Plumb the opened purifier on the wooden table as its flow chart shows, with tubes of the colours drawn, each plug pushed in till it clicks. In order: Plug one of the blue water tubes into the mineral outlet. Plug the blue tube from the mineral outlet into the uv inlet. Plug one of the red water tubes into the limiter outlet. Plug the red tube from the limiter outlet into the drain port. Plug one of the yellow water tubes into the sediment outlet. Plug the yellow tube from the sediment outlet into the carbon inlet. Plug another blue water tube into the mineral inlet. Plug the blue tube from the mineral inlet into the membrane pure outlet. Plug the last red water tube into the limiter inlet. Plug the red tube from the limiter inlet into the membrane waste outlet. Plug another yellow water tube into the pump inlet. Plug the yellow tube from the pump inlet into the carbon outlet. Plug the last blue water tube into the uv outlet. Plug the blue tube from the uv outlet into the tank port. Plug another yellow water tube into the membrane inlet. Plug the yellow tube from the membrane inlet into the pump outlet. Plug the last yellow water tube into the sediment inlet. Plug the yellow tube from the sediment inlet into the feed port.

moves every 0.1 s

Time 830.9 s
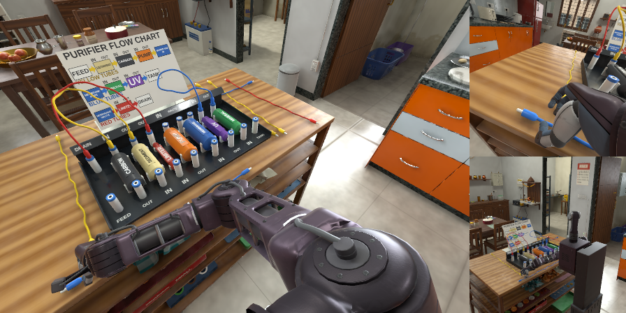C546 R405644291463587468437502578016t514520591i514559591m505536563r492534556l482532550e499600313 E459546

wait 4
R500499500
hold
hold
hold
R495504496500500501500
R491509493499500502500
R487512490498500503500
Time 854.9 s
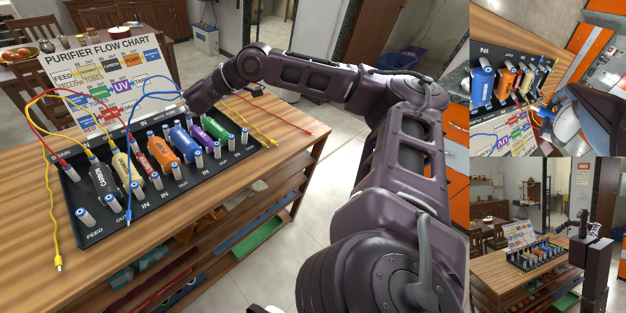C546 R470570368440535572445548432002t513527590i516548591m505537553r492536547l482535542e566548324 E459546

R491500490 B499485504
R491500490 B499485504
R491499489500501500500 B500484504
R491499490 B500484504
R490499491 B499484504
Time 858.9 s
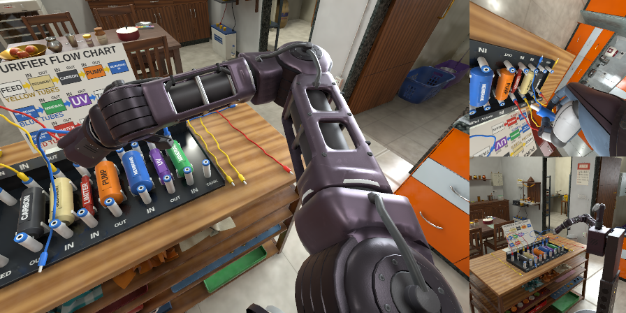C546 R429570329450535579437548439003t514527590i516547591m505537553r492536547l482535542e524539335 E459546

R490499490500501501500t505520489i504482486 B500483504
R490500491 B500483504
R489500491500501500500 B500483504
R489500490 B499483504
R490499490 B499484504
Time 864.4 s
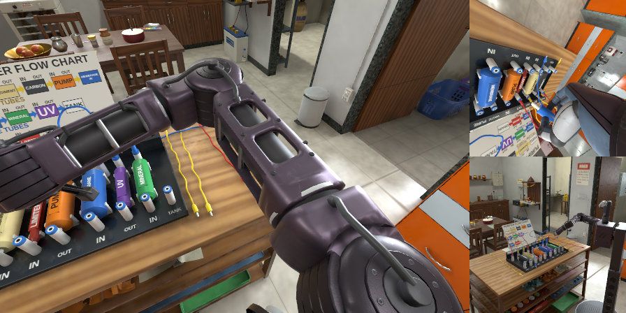C546 R405577313456535583431545444003t515527590i516547591m505537553r492536547l482535542e491542327 E459546

R530529529494502507500
R532531530492503510500
R531532530491503512500
R529534529490503513500
R526536528489503513500t501520489
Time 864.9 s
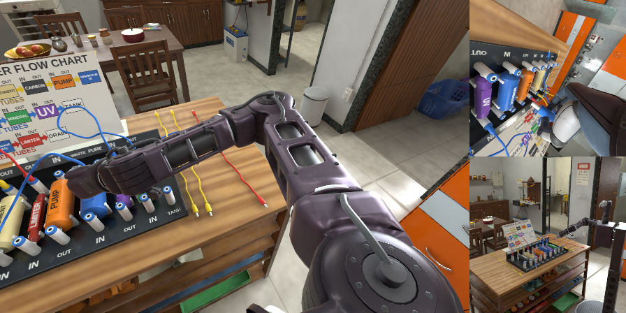C546 R420593327453539579422524442003t515527590i516547591m505537553r492536547l482535542e516560335 E459546

R522539526489502512500
R519541524490502511500
R514541520492501509500
R509539516494501507500
R505533511497500504500
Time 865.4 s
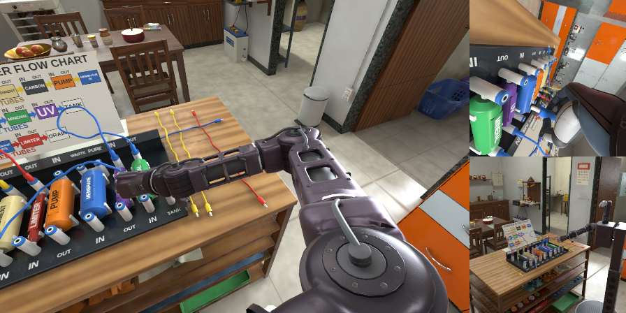C546 R428615340448544574418499443002t511527590i516547591m505537553r492536547l482535542e533578331 E459546

R503525507
R501515503499500500500
R500509502t506519490e500503499
R500504500
hold
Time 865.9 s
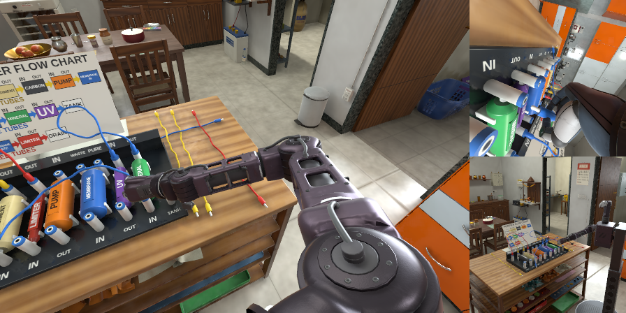C546 R429622341448544573418498442002t512527590i516547591m505537553r492536547l482535542e534583329 E459546

hold
hold
hold
E507500
E528500
E560500
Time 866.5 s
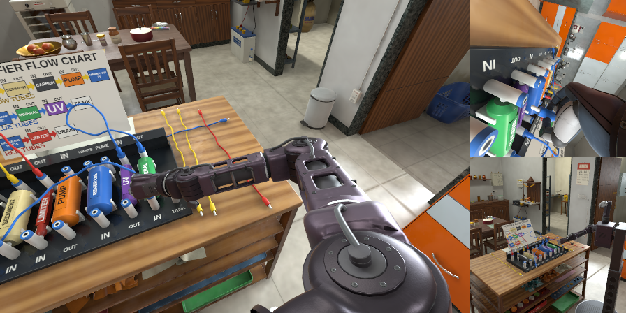C546 R436622345452544576415498447002t512527590i516547591m505537553r492536547l482535542e540583327 E463546

E594500
E623500
E641500
E646500
R499499499501500500500 E638500
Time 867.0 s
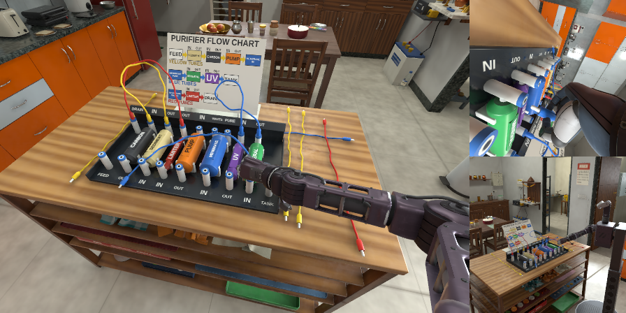C546 R520621360508544589401498510002t512527590i516547591m505537553r492536547l482535542e591583281 E500546

E618500
E586500
hold
hold
hold
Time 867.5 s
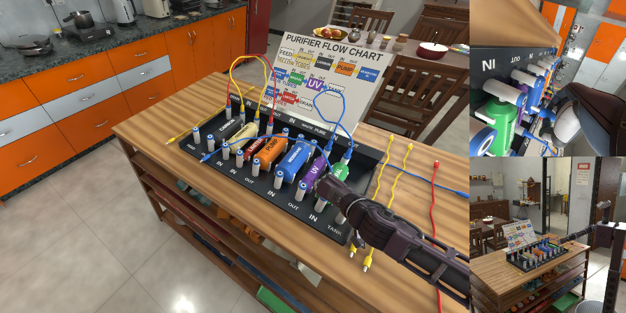C546 R566621343540544580411498546002t512527590i516547591m505537553r492536547l482535542e604583244 E522546

hold
hold
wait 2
R499501500501500503500
R499502500503500505500t506520489
R499502500504500507500
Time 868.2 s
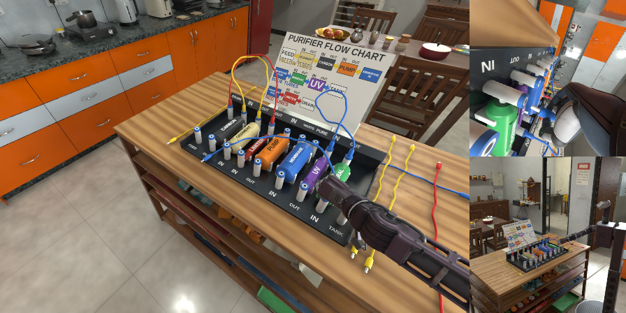C546 R567622343539544581411494546002t512527590i516547591m505537553r492536547l482535542e603585242 E522546

R499502500505500509500
R499502500504500508500
R499502499504500506500
R498501499
R498501499501500502500
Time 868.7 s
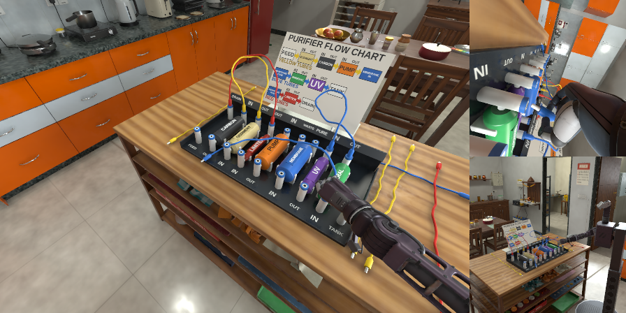C546 R566623343534543584413481545003t514527590i516547591m505537553r492536547l482535542e601592238 E522546

hold
hold
R499499500
hold
R499500500500500499500
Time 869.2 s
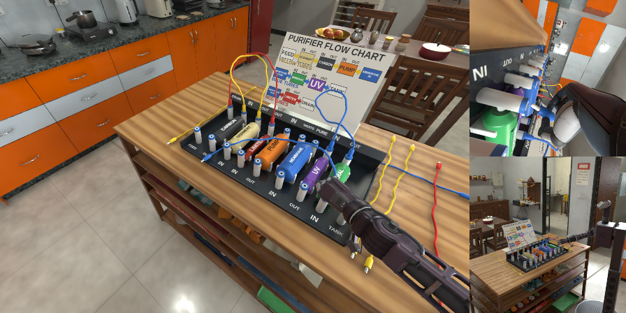C546 R566623343533543584413479545003t514527590i516547591m505537553r492536547l482535542e600593238 E522546

R500501501499500497500
R501503501498500496500
R501503501498500497500
R499503500
R499502501
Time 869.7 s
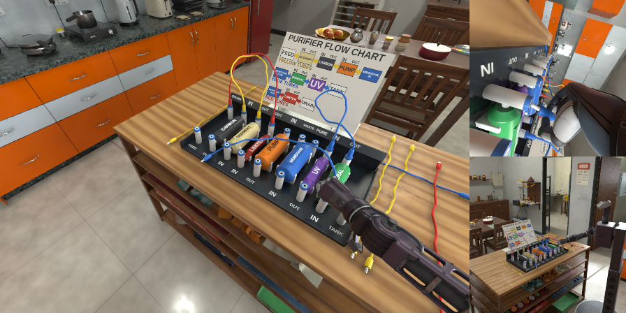C546 R567625343535543583412484546003t514527590i516547591m505537553r492536547l482535542e601591239 E522546

R499502501
R499503501
R499503500
R499502499501501499500
R498500497502501499500
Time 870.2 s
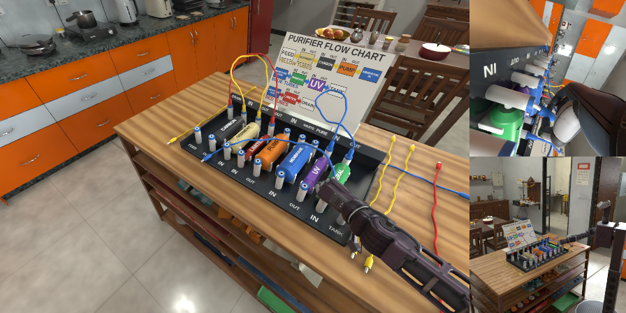C546 R567626344536543583412484546003t513527590i516547591m505537553r492536547l482535542e600592239 E522546

R497500496503500498500
R497500495
R496500494502500499500
R496501494503501499500
R496501495
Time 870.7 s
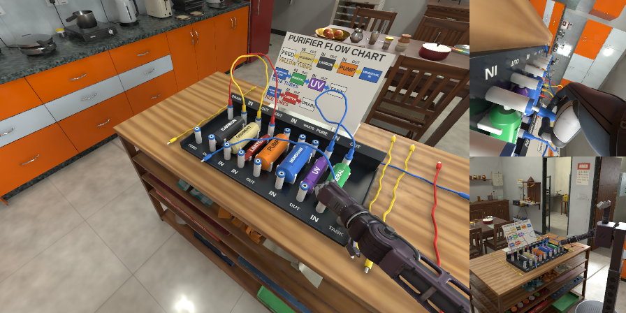C546 R566625341537539585412484546003t513527590i516547591m505537553r492536547l482535542e599595236 E522546

R497501495502500499500
R498501497501500499500
hold
hold
R498500498
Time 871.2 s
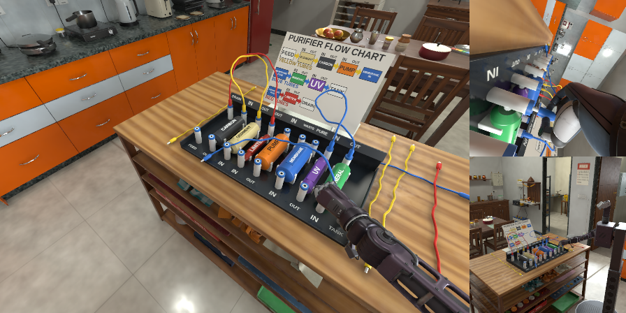C546 R566625341538537585412485546003t513527590i516547591m505537553r492536547l482535542e599597235 E522546

hold
hold
hold
R498503498
R498505498
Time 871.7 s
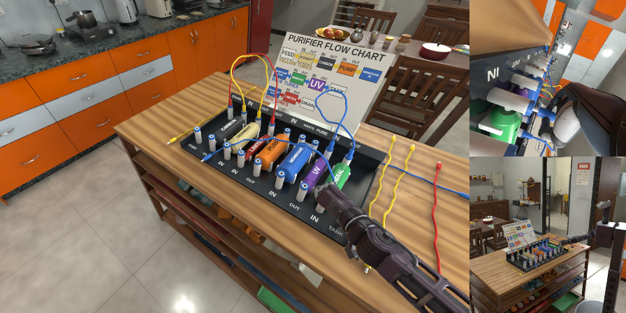C546 R566626340538536585412485546003t513527590i516547591m505537553r492536547l482535542e598597234 E522546

R498507498
R499507498
R500508498
R501509499
R501510499
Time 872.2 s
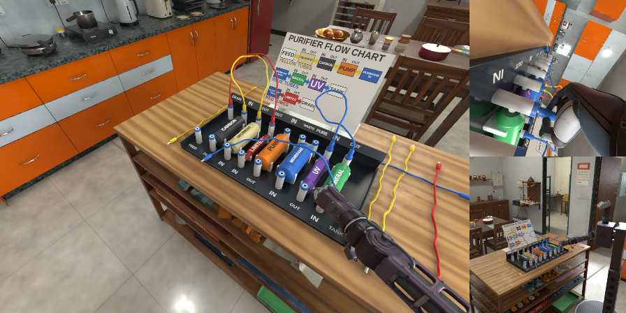C546 R566627341538536585412484545002t512528590i515548591m505537553r492536547l482535542e598599234 E522546

R501510499
R502509499
R502508499
R501508499t508519489
hold
R500508499
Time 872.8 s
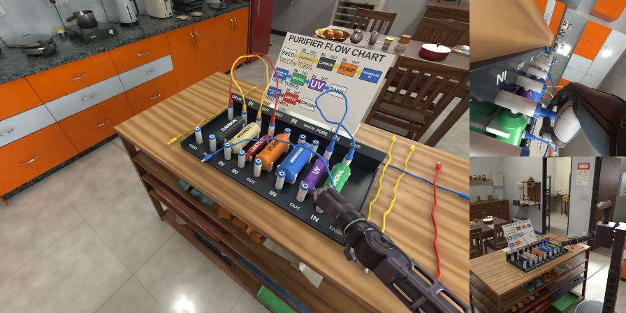C546 R566628341537536585412484545002t512528590i515548591m505537553r492536547l482535542e597600234 E522546

Rt505519488i504481487
hold
hold
hold
hold
R500503500
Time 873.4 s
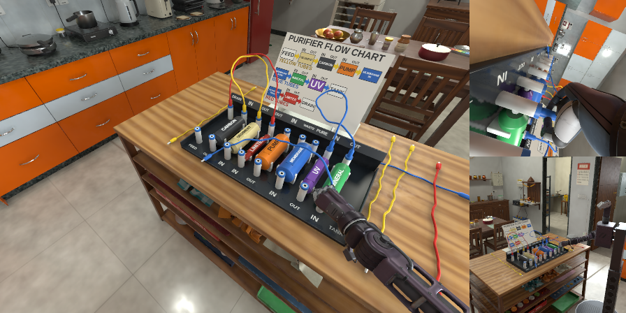C546 R566629340537536585412484545001t510529589i516548591m505537553r492536547l482535542e597600234 E522546

R500500500
R499498500
R499497500t505514492i503485491
Rt501505498i501494498
Rt499499500i500501500
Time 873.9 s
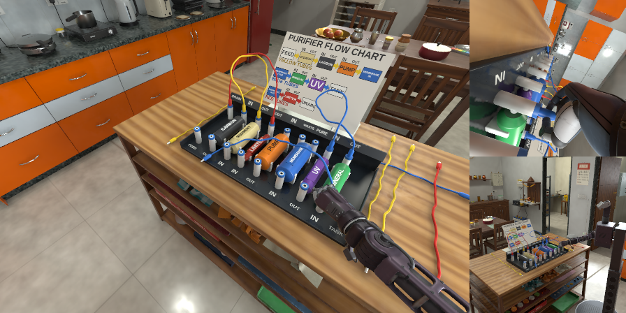C546 R566628340538537585412484546003t512527590i516548592m505537553r492536547l482535542e597599234 E522546

Rt499498500i500503500
Rt498496499i499505499
Rt499491500i498511499m500499504r500500501l500499503
Rt501492501i498510500m500500505r500498505
Rt503496500i499506500m500500506r500499504l501498505
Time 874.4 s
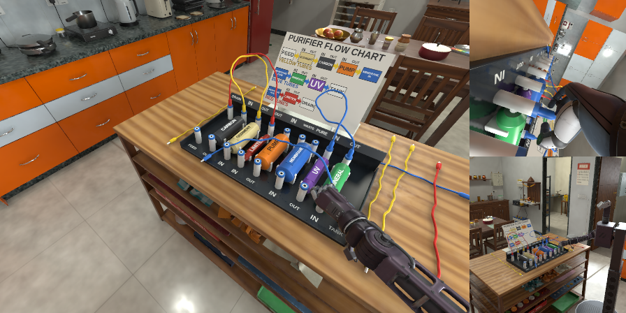C546 R566628340538537585412484546017t511518591i514560591m505537557r492534550l481534545e597599234 E522546

Rt503500500i500501500m500500505l500499502
Ri500499500m500500504r500500502l500500501
Rt501501500l500500501
R497499497m500500502
R495497494m500500502r500500502
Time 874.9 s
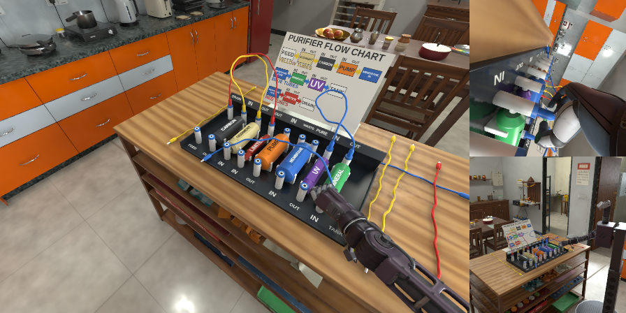C546 R565627339538537585412485546016t514519590i514559591m505537562r492534553l482533548e597599234 E522546

R493494488l501499502
R490491483l500500501e507493491
R489486481499500501500r500500502l500500501
R490481483499500502500l500500501
R493472489496500505500
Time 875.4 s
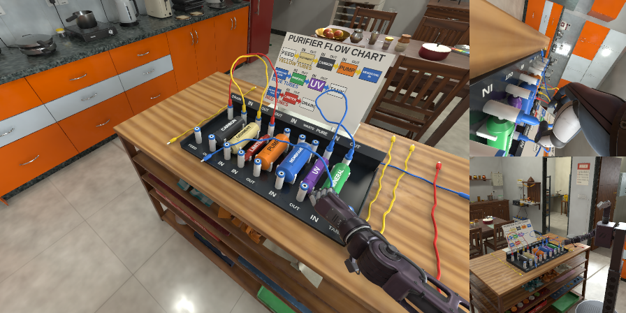C546 R561621331537539584413483546016t514519590i514559591m505537563r492534556l482533549e601595230 E522546

R496462495494500507500
R499456499493500508500
R499457500493500509500
R499465500494500507500
R499477500496500505500
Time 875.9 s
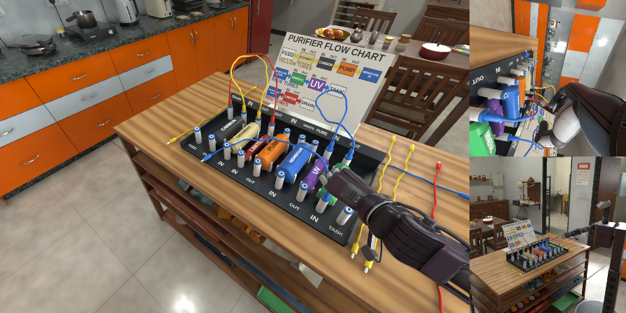C546 R560601330531553579416477548016t514519590i514559591m505537563r492534556l482532550e609578234 E522546

R499489500
R499496500
hold
hold
B500501501
B503508508
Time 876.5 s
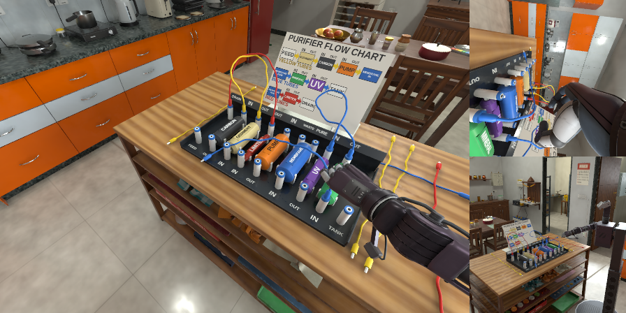C546 R561600330530554579416476549016t514519590i514559591m505537563r492534556l482532550e610576234 E522546

B508521521
B513536536
B517547548
B519553553
R499500501499500500500 B518553553
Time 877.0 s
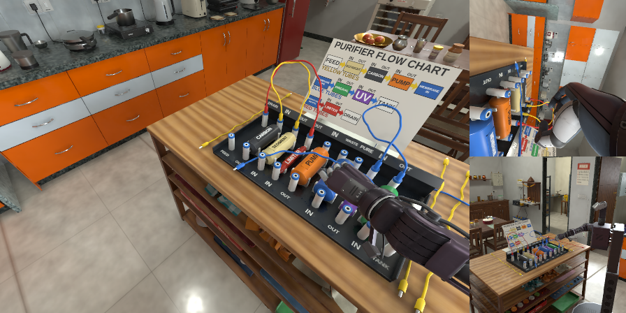C546 R560600330530554579416476548016t514519590i514559591m505537563r492534556l482532550e609576234 E522546

B516548548
B513536537
B508522523
hold
hold
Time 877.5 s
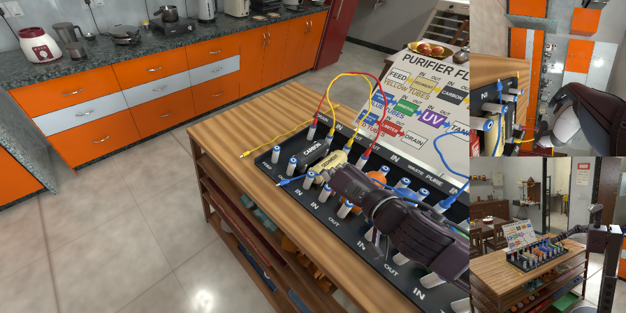C546 R561600329530555578416477549016t514519590i514559591m505537563r492534556l482532550e611575232 E522546

hold
hold
hold
hold
hold
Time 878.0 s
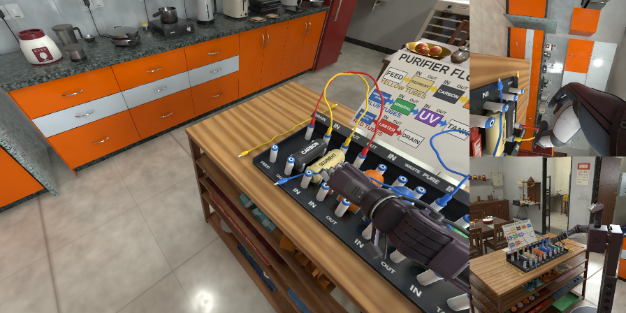C546 R561600330530555578416476549016t514519590i514559591m505537563r492534556l482532550e610575234 E522546

hold
hold
hold
R498499502499501501500
R498499505497501503500t500501500
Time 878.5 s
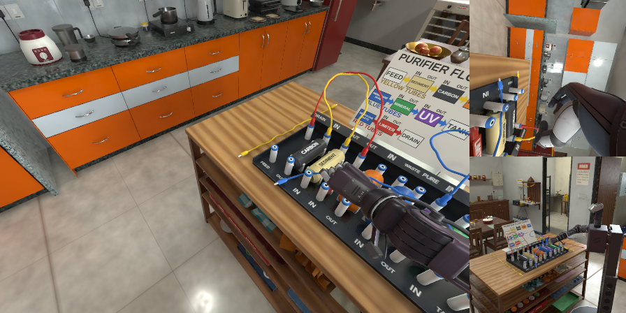C546 R560600330530555578416476549016t514519590i514559591m505537563r492534556l482532550e610575235 E522546

R497499509494503506500
R496499514492504508500
R494498517490506511500
R493498519489507512500
R492498519488508512500
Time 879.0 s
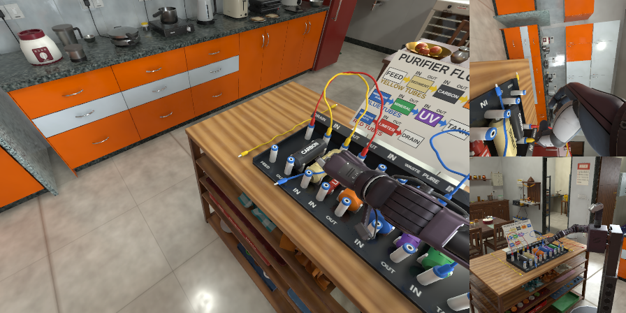C546 R559600337526571566425471560015t514520590i514559591m505537563r492534556l482532550e608573244 E522546

R491498519488508512500
R490498519488508512500
R490498519488509512500
R489498518489510512500
R487498518489510512500
